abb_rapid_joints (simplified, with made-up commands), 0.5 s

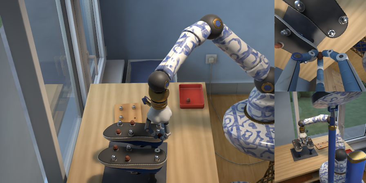R joints 14 43 64 90 -40 71 -133, 500 223 209, 0 1 -100, -99 -15 0, 12, tips 0 -15 146, 12 7 146, -12 7 145. Torso joints 589. Base. Camera 473 1354 1278, 7 -80 -60, -100 -5 -6
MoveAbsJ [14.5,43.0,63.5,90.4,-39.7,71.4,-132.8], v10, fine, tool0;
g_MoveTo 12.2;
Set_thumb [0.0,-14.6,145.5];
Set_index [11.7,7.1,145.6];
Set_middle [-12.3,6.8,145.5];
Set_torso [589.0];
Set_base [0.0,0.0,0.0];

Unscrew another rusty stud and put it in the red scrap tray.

MoveAbsJ [40.6,28.1,67.7,110.5,-29.4,61.1,-121.7], v300, fine, tool0;
g_MoveTo 0.0;
Set_thumb [0.0,-3.5,139.9];
Set_index [-2.3,-1.8,136.7];
Set_middle [2.4,-1.1,136.7];
Set_torso [587.8];
Set_base [0.0,-0.1,0.0];
